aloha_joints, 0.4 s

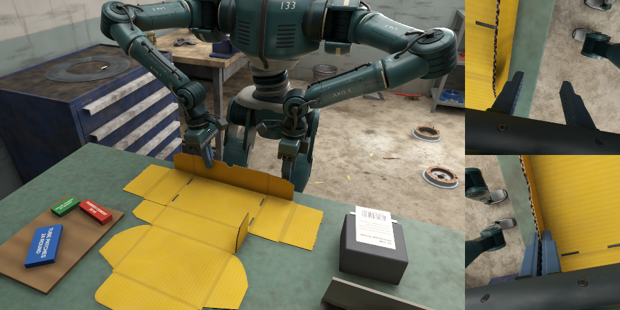R joints 95 29 -124 109 85 -47 -9, 394 -72 61, 1 21 -98, 100 -3 1, 3. L joints 91 40 -120 120 75 -65 -9, 349 154 59, 0 1 -100, -100 2 0, 50. Torso joints 451. Base. Camera 1086 275 592, -78 -31 -55, -37 93 0
[1.588, 0.707, -2.091, 2.092, 1.318, -1.133, -0.150, 0.45, 1.662, 0.507, -2.161, 1.903, 1.492, -0.816, -0.154, 0.02, 0.451, 0.000, 0.000, 0.000]

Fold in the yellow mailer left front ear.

[1.582, 0.702, -2.091, 2.079, 1.317, -1.128, -0.156, 0.45, 1.646, 0.496, -2.166, 1.885, 1.493, -0.812, -0.171, 0.00, 0.450, 0.000, 0.000, 0.000]
